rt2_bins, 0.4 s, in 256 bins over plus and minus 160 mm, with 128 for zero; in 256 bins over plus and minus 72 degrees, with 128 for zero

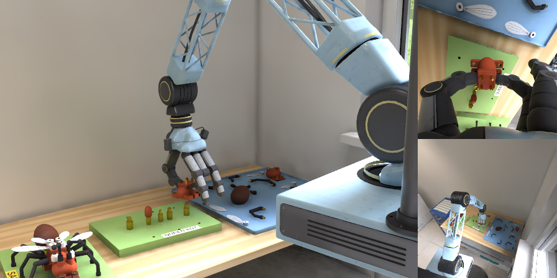R 692 -44 884, -9 -1 -100, -100 -3 9, 30, tips 0 -30 158, 30 95 177, 0 24 159, -30 94 176. Camera -353 921 1361, 69 -69 -23, -71 -70 -2

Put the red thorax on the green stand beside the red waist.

0 137 164 126 128 129 111 230 128 128 128 128 128 128 128 128 128 128 128 128
